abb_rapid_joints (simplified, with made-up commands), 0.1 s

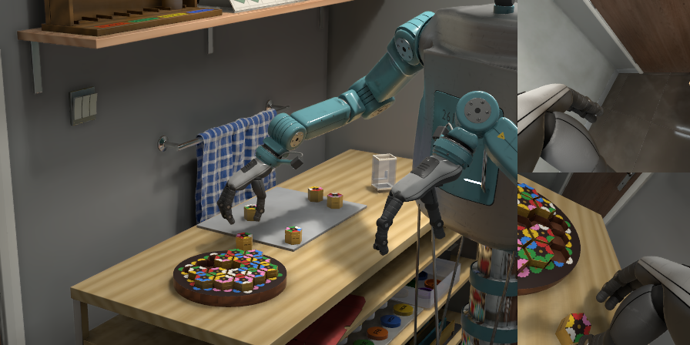R joints -17 53 3 113 28 -52 38, 387 -437 79, 1 0 -100, 97 -22 1, 46, tips 15 17 125, 21 77 126, 4 77 125. L joints 31 39 -26 139 29 -107 46, 412 216 258, 0 0 -100, -100 0 0, 96, tips 15 12 123, 21 -106 124, 4 -106 125. Torso joints 349. Base. Camera 1230 1255 767, -44 -85 -29, -89 46 0
T_ROB_R: MoveAbsJ [-17.5,53.4,3.4,112.6,28.3,-52.1,37.5], v10, fine, tool0;
T_ROB_R: g_MoveTo 45.7;
T_ROB_R: Set_thumb [15.1,16.7,124.6];
T_ROB_R: Set_index [21.3,77.2,125.6];
T_ROB_R: Set_middle [4.2,77.4,125.3];
T_ROB_L: MoveAbsJ [31.2,38.8,-25.7,139.0,29.3,-106.6,46.5], v10, fine, tool0;
T_ROB_L: g_MoveTo 96.0;
T_ROB_L: Set_thumb [15.2,12.0,123.1];
T_ROB_L: Set_index [21.2,-105.7,124.2];
T_ROB_L: Set_middle [4.1,-106.2,125.3];
Set_torso [349.3];
Set_base [0.0,0.0,0.0];

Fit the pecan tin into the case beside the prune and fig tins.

T_ROB_R: MoveAbsJ [-13.8,44.4,2.6,113.1,15.9,-61.2,47.0], v400, fine, tool0;
T_ROB_R: g_MoveTo 44.1;
T_ROB_R: Set_thumb [15.0,17.3,124.6];
T_ROB_R: Set_middle [4.6,77.4,125.3];
Set_base [0.1,-0.1,0.0];
